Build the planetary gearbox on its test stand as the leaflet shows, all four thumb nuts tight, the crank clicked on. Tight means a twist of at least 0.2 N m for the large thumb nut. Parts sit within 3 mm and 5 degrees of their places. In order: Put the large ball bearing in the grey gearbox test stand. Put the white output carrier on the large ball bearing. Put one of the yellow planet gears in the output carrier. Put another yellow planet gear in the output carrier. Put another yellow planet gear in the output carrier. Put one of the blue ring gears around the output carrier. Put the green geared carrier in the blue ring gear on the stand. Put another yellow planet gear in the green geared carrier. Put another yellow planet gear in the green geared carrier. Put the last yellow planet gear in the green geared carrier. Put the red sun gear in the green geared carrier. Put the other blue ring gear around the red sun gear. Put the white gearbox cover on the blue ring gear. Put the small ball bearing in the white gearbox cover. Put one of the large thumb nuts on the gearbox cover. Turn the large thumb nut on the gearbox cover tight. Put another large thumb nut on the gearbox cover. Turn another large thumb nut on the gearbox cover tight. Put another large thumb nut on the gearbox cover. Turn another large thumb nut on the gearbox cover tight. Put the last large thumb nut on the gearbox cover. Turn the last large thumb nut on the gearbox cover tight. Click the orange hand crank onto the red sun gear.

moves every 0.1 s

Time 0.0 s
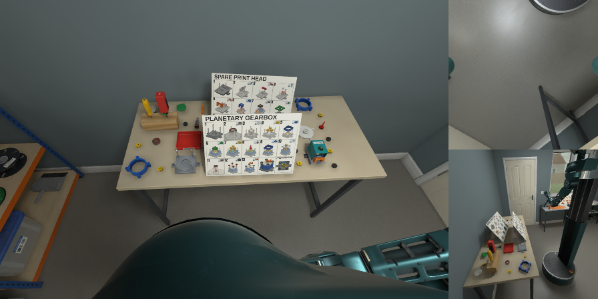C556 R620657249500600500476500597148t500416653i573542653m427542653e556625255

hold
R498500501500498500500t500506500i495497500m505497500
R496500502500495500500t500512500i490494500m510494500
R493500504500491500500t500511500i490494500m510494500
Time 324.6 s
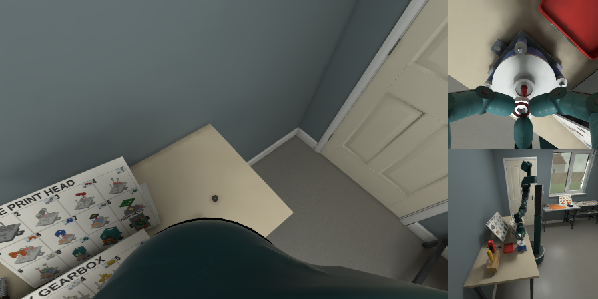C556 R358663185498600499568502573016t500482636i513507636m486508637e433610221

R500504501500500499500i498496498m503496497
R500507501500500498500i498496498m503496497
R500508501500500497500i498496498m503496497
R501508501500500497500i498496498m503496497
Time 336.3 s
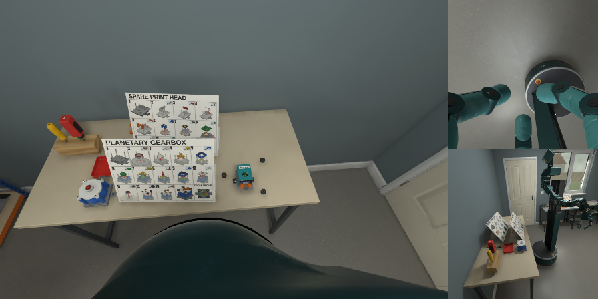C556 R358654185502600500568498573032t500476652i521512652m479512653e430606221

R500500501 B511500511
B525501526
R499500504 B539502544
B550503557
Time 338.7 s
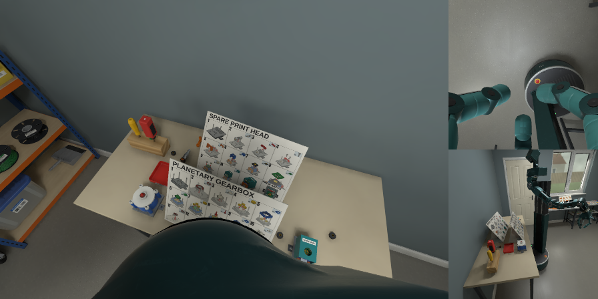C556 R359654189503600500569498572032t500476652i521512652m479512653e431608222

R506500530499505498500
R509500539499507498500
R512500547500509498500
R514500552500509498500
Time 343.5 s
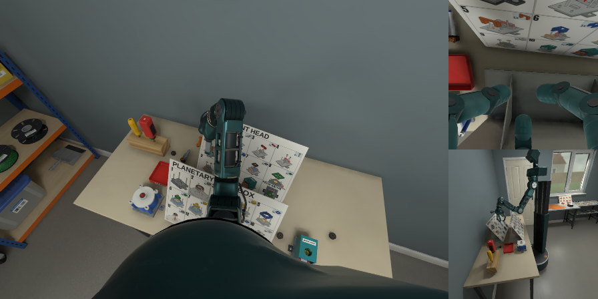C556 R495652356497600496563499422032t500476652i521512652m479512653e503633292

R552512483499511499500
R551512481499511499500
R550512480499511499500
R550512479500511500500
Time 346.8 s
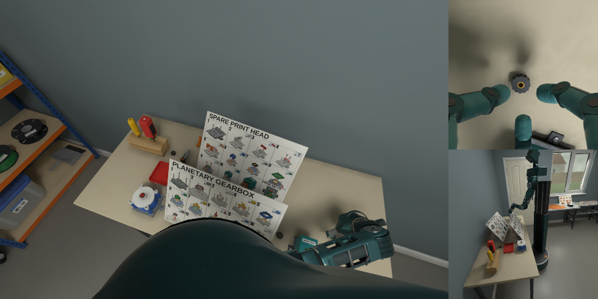C556 R609700292500600500462500408032t500476652i521512652m479512653e540636257

R502521502
R502518501
R501514500
R500510500
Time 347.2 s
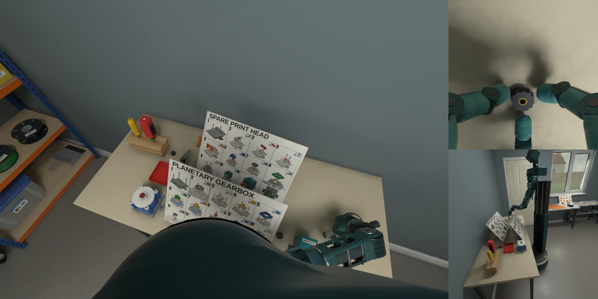C556 R610708293500600500462500408032t500476652i521512652m479512653e542634258

R500505500
hold
hold
hold
Rt500504500i496498500m505497500
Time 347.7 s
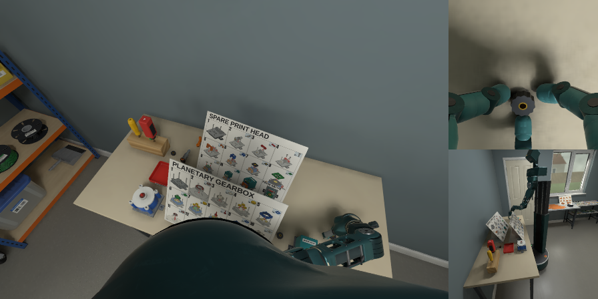C556 R610710293500600500462500408032t500476652i521512652m479512653e543634258

hold
Rt500504500i496497500m505497500
Rt500504500i496497500m505497500
Rt500504500i495497500m501499499
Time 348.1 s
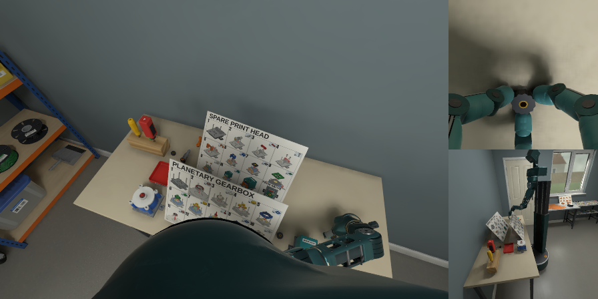C556 R610710293500600500462500408023t500480653i518510653m484509653e543634258

Rt500504498i494497497m507496496
Rt500508496i488493493m513493493
Rt500512494i484491490m518490490
Rt500512494
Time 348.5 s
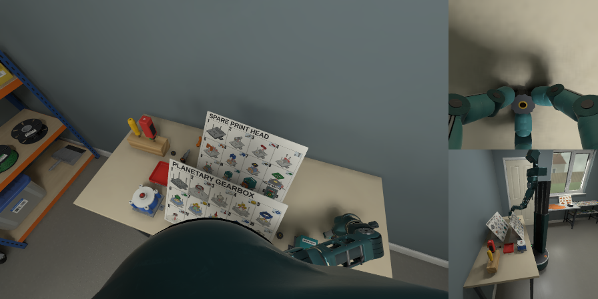C556 R610710293500600500462500408020t500481652i516509652m485509652e543634258

Rm516491491
hold
hold
R500489500
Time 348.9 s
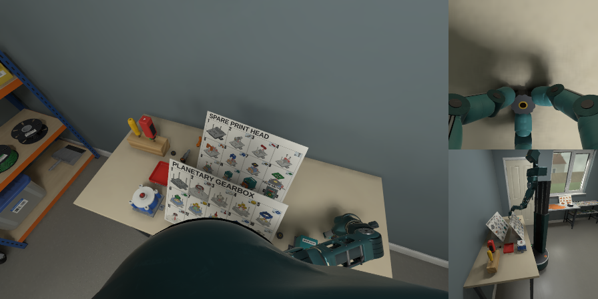C556 R610710293500600500462500408020t500481652i516509652m485509652e543634258

R499477501500499500500
R497470503500497500500
R492469506500494500500
R486469512500488500500
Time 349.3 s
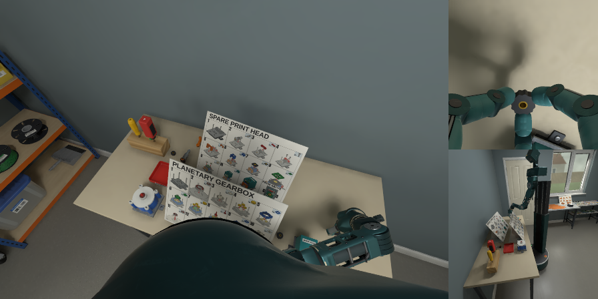C556 R608697295501600500468500405020t500481652i516509652m485509652e540636257

R479470518500484500500
R473473523500482500500
R469476526500481500500
R466479528500481500500
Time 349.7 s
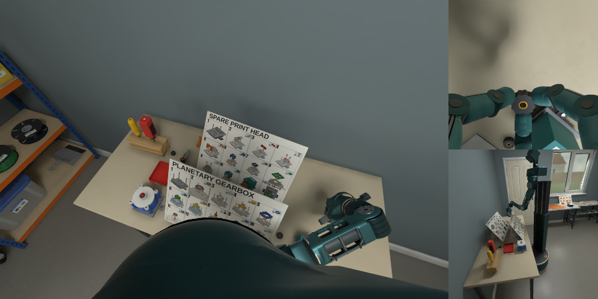C556 R596686304502600500494500400020t500481652i516509652m485509652e535638260

R464481528500481500500
R462482528500481500500
R460483529500481500500
R458484529501481500500
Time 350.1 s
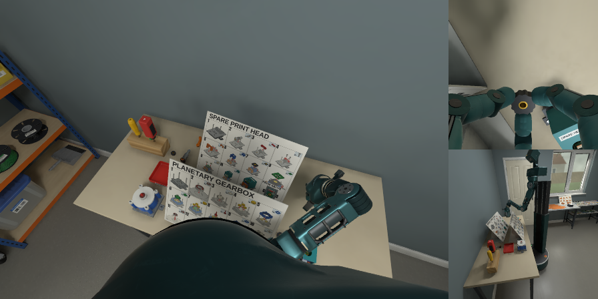C556 R582680315502600501518500402020t500481652i516509652m485509652e530639263

R457485528501481500500
R456486526501481500500
R454487526501481500500
R454488526500481500500
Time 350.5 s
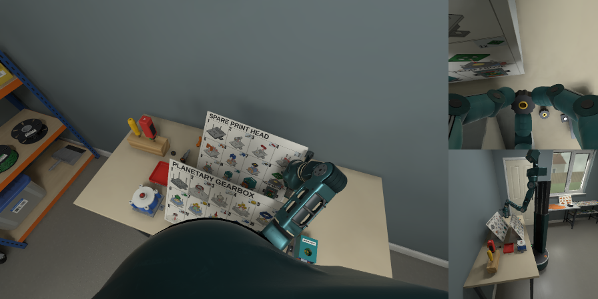C556 R561673327503600503548501412020t500481652i516509652m485509652e524640267

R453489525500481500500
R452491524500481500500
R451493523499481501500
R451492523499481501500
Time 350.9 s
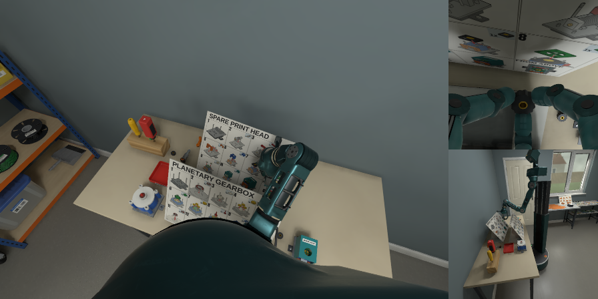C556 R541669337503600502570500429020t500481652i516509652m485509652e519640273

R451492522500481500500
R450492522501481500500
R449491521501482500500
R449491520500482500500
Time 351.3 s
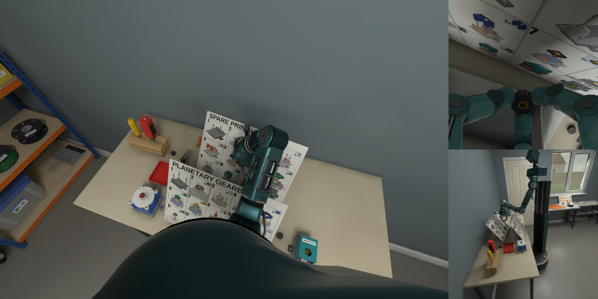C556 R519666346503600504587499450020t500481652i516509652m485509652e513638279

R452493518500482500500
R470495512500488500500
R489498505
hold
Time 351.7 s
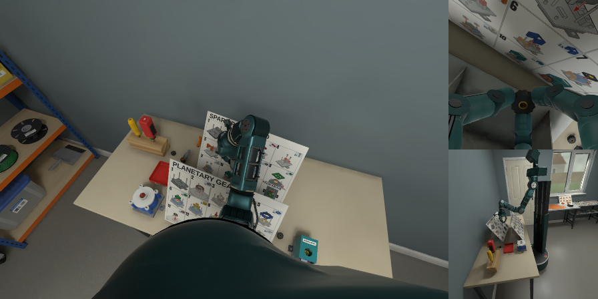C556 R509664350503600504593498463020t500481652i516509652m485509652e510636285

hold
R501500499
hold
R488499504500496500500m515490492
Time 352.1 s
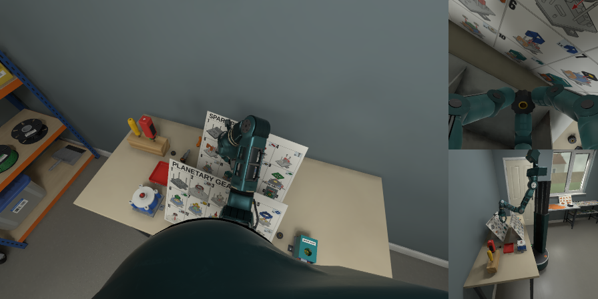C556 R508664350503600504593499463020t500481652i516509652m485509652e509637285

R469496512500489500500m515490492
R454493518500483500500m515490492
R449493519500481500500m515490491
R449494518500481500500m515490491
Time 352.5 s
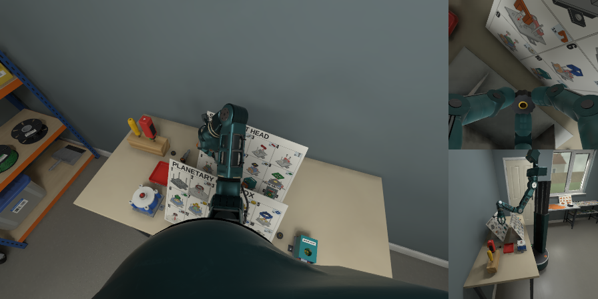C556 R490662357502600504599498487020t500481652i516509652m485509652e504633292

R449494517499481500500m515490491
R450494515499481501500m515490492
R451494513499481501500m515490492
R450496510500481500500m515490492
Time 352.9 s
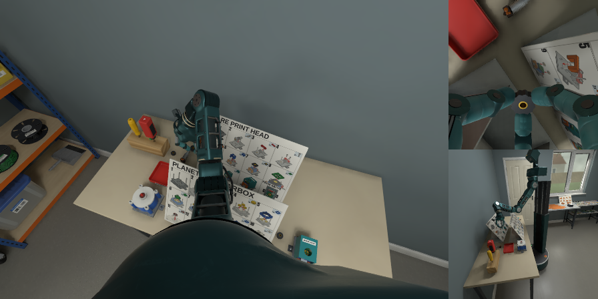C556 R469659363501600503599498514020t500481652i516509652m485509652e494625301

R450497506500481500500m515490491
R450498501499481500500m515490491
R450499496499481500500m515490491
R451502489499482501500m515490491
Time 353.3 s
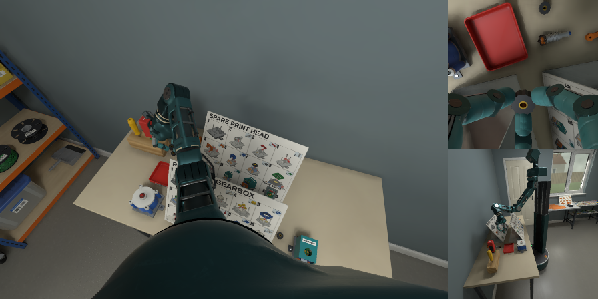C556 R448659363501600502591498541020t500481652i516509652m485509652e483617307

R452504480500483501500m515490491
R454505471500483501500m515490491
R458509464499483500500m515490491
R462512460499484500500m515490491
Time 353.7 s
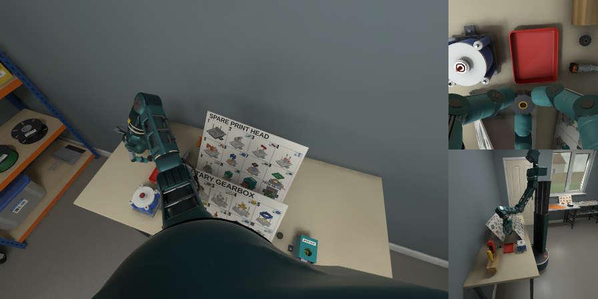C556 R429662350501600501578499562020t500481652i516509652m485509652e472617303

R465514458499485500500m515489491
R467516457499485500500m515489491
R469518457498484500500m515489491
R472521458499484501500m515489491
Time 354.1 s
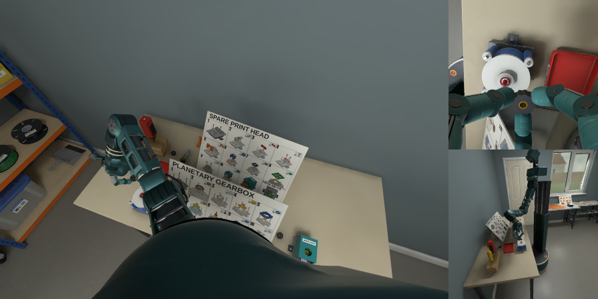C556 R415669332501600500562500578020t500481652i516509652m485509652e465622294

R476525460499484501500m515489491
R482526469500487501500m515489491
R489523481500492501500m515489491
R495516491500496501500m515489491
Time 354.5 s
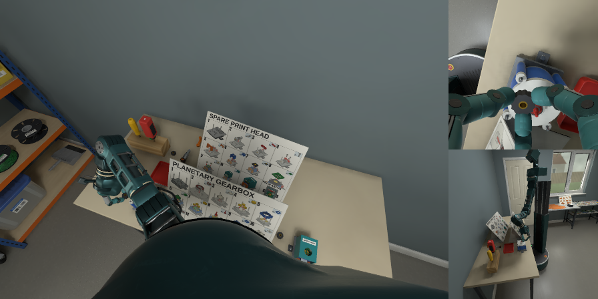C556 R409679321500600500549500587020t500481652i516509652m485509652e462625287

Rm515489491
Rm515489491
R500500500500500500500m515489491
Rm515489491
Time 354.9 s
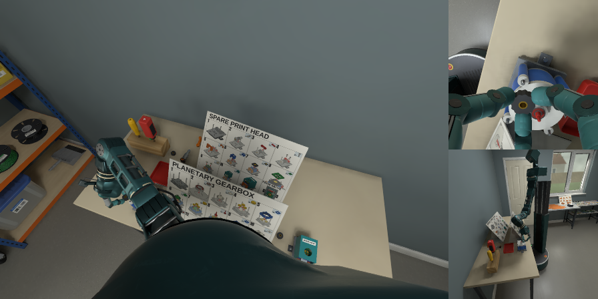C556 R408680320500600500548500588020t500481652i516509652m485509652e461626287

R500502500500498500500m514489491
R500504500500496500500m514489491
R500507500500493500500m514489491
R499510500500490500500m514489491
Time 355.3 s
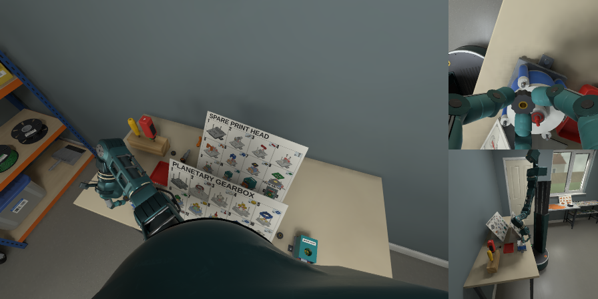C556 R408683320500600500541500591020t500481652i516509652m485509652e461625287

R499510500500490499500m514489491
R499508500500493499500m514489491
R500508500500496500500m514489491
R500509500m514489491
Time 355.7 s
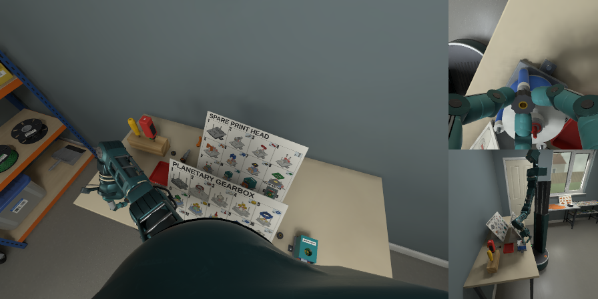C556 R408687320500600500533500595020t500481652i516509652m485509652e459622289

R501507500m514489491
Ri486491492m514489491
Ri486491492m514489491
Ri486491492m514489492
Ri486491492m514489492
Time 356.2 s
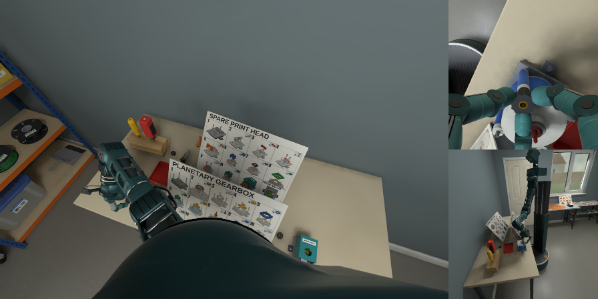C556 R408688320500600500533500595020t500481652i516509652m485509652e458622289

R500501500i486491492m514489492
R500502501i486491492m514489491
R500503501i486491492m514489491
Ri486491492m514489491
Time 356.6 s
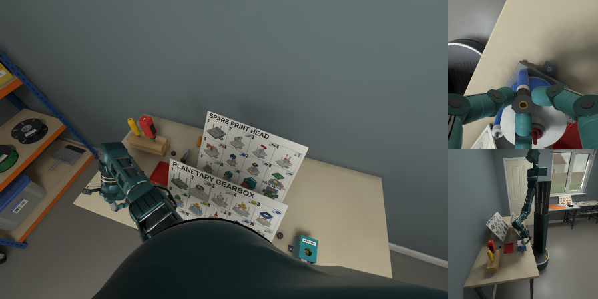C556 R408689320500600500533500594020t500481652i516509652m485509652e458622289

R500502500i486491492m514489491
R500503500i486491492m514489491
Ri486491492m514489491
R500501500i486491492m514489491
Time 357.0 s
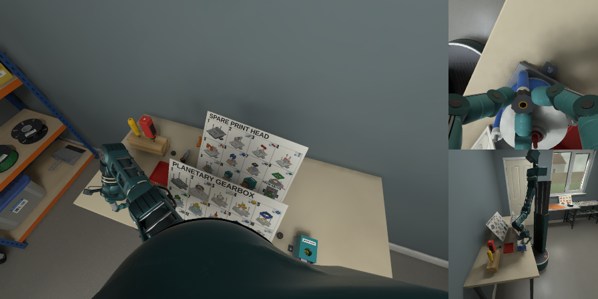C556 R408690320500600500533500595020t500481652i516509652m485509652e458622289

Ri486491492m514489492
Ri486491492m514489491
Ri486491492m514489491
Ri486491492m514489491
R500501500i486491492m514489491
R500501500500509501500i486491492m514489491
R500501500500526500500i486491492m514489491
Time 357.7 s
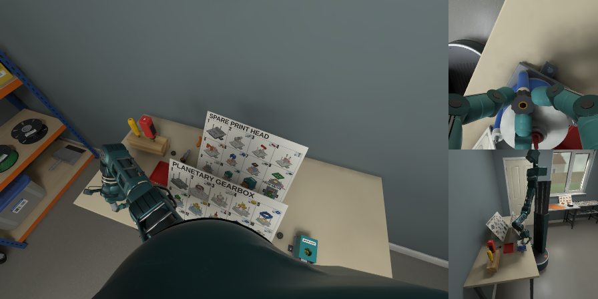C556 R408690320500600500537500593020t500481652i516509652m485509652e459623289

R500501500500538500500i486491492m514488491
R500501500500543500500i486491492m514488491
R500501501500544500500i486491492m514488491
R500501501500544500500i486491492m514488491
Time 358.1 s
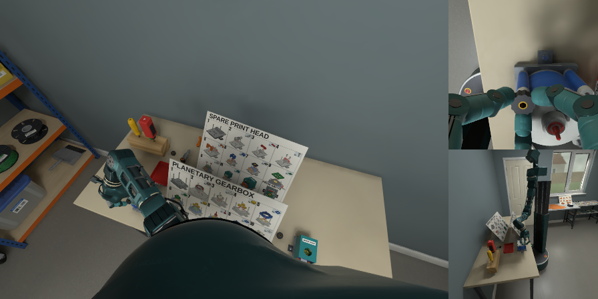C556 R408690320500600500582500557020t500481652i516509652m485509652e466631282

R500501501501544500500i486491492m514488491
R500500501501544500500i486491492m514488491
R500500501501534501500i486491492m514488491
R500500501500517501500i486491492m514488491
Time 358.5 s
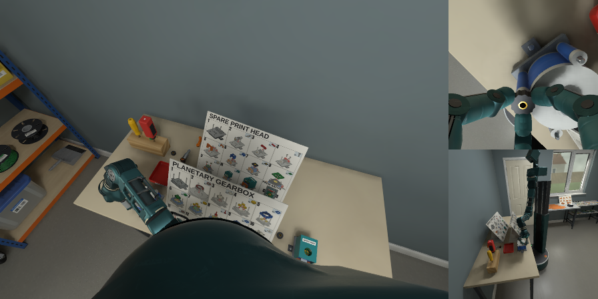C556 R408690320500600500600500506020t500481652i516509652m485509652e472637274

Ri486491492m514488491
Ri486491492m514488491
R500500501501500500500i486491492m514488491
Ri487491492m514488491
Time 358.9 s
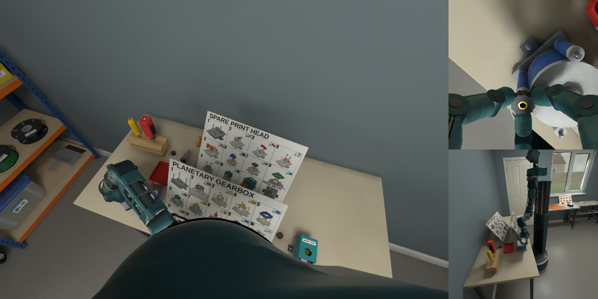C556 R408690320500600500600500498020t500481652i516509652m485509652e472638273

Ri487491492m514488491
Rt500506497i493495496m507494496
R500501501t500501500i499500500m501500500
Rt500499500i501500500m499500500
Rt500498500i501501500m499501500
R500501500t500498500i502501500m499501500
Rt500497500i502501500m498501500
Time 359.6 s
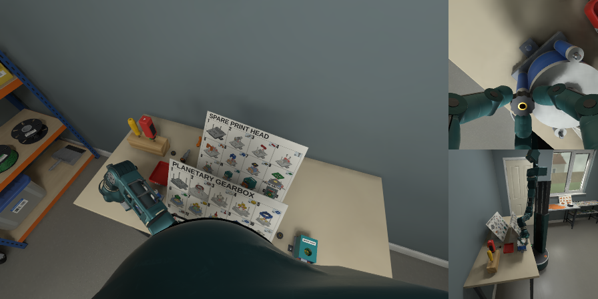C556 R408690320499600500600501498025t500479652i518510652m482510653e472638273

Rt500491500i508504500m491505499
Rt500486500i512507500m485508499
Rt500482501i516509501m483510500
Rt500482500i517510500m484509500
